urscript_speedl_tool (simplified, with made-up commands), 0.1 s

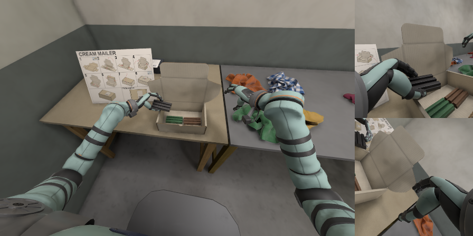R 221 364 368, -8 90 42, -33 -42 85, 68, tips 13 -1 104, 18 79 106, 3 80 105. L -98 422 407, 78 62 10, -22 42 -88, 38, tips 14 -11 105, 17 -59 105, 3 -64 105. Base. Head 10 44. Camera 551, -2 80 60, 100 3 0

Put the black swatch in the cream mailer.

right: speedl(in_tool([0.000, 0.000, 0.000, 0.00, 0.00, 0.00]), a=5)
right: rq_move(41)
right: set_thumb([0.000, 0.000, 0.000])
right: set_index([0.000, 0.000, 0.000])
right: set_middle([0.000, 0.000, 0.000])
left: speedl(in_tool([0.075, 0.014, 0.209, -0.39, -0.09, -0.10]), a=5)
left: rq_move(181)
left: set_thumb([0.000, 0.000, 0.000])
left: set_index([0.000, 0.000, 0.000])
left: set_middle([0.000, 0.000, 0.000])
set_base([0.000, 0.000, 0.00])
set_head([0.00, 0.00])
